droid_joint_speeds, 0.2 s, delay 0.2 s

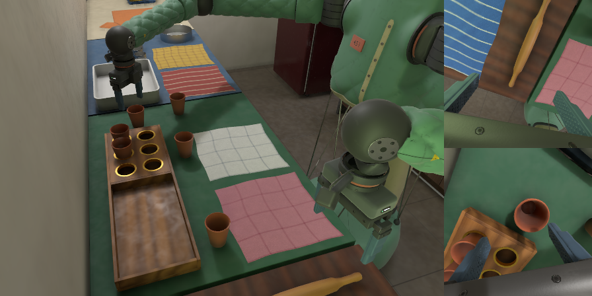R joints 89 44 -89 85 -91 89 -86, 900 -294 126, 1 0 -100, -81 -59 -1, 86. L joints 95 72 -85 104 94 -99 32, 719 519 236, 0 0 -100, 0 -100 0, 110. Torso joints 560. Base. Camera 1078 770 709, -35 -71 -61, -90 45 0

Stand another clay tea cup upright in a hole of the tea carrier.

[-0.01, 0.03, 0.00, 0.02, -0.01, -0.01, -0.01, 0.22, 0.00, 0.00, 0.00, 0.00, 0.00, 0.00, 0.00, 0.00, 0.000, 0.000, 0.000, 0.00]
